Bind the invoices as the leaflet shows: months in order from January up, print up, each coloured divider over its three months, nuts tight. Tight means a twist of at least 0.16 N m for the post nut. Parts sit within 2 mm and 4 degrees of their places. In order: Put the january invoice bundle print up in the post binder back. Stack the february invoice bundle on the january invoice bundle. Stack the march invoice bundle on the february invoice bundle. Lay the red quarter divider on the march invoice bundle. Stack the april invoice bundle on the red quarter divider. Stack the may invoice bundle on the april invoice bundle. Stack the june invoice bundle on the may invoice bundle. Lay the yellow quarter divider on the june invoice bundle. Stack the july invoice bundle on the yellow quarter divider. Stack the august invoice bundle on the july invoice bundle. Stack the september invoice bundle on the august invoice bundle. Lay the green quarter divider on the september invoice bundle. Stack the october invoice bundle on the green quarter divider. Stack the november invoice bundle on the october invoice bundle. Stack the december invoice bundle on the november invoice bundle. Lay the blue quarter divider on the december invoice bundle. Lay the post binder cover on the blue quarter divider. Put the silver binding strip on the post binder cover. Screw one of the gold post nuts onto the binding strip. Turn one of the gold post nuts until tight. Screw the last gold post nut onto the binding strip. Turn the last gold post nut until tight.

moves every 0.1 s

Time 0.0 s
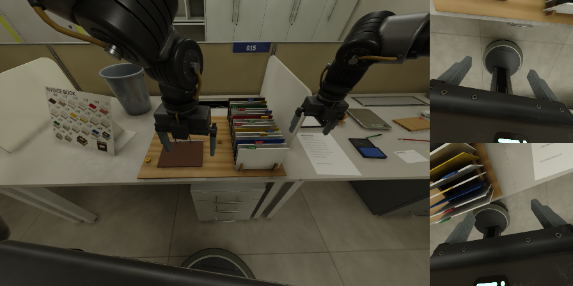C547 R588590348500600500599500487110e613507293 L484574312500600500599500487110e429473292

hold
R500498500 L500498500
R500494500e500494500 L500494500e500494500
R500488500e500488500 L500488500e500487501
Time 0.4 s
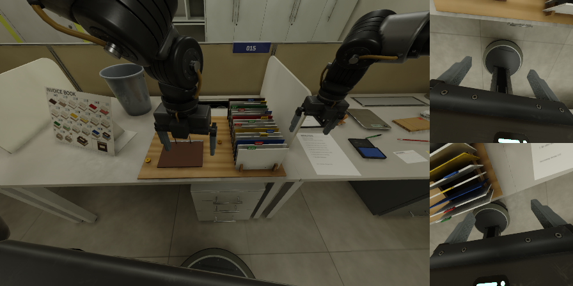C547 R588590348500600500599500487110e613507293 L484574312500600500599500487110e429474292

R500482500e500482500 L500482499e500481501
R500478499e500479500 L500478499e500479499
R500473499e499476499 L500473500e498477497
R500473500e499476499 L500474500e498478497
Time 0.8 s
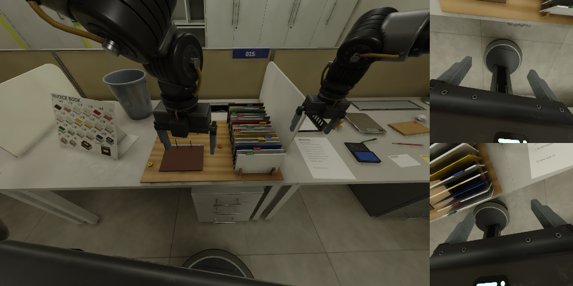C547 R588589348500600500599500487110e613507292 L484573312500600500599500487110e429474291

R500478500e500479500 L500479500e500479500
R500480500e500480500 L499480500e500479500
R500481500e500480500 L500480500e500479501
R500480500e500479500 L500480500e500479501
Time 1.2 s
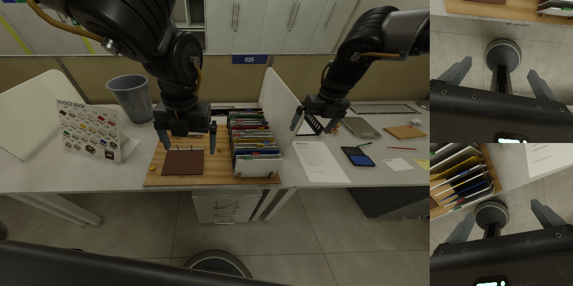C547 R588589348500600500599500487110e613507292 L484573312500600500599500487110e429474291

R500479499e500479500 L500480500e500479501
R500478500e500479500 L500479500e500479500
R500479500e500480500 L500479499e500479500
R500479500e500479500 L500478500e500478499
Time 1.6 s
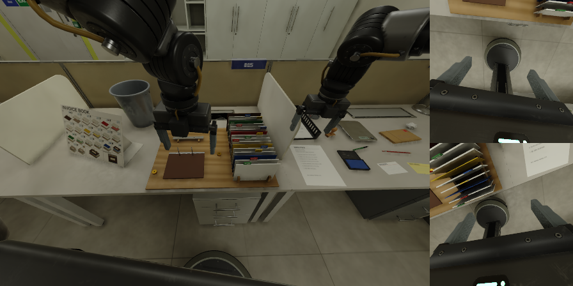C547 R588589348500600500599500487110e613507292 L484573312500600500599500487110e429474291

R500480500e500479500 L500480500e500479500
R500479500e500479500 L500479500e500479500
R499479500e500479500 L500479499e500479500
R499479500e500479500 L500479500e500479500
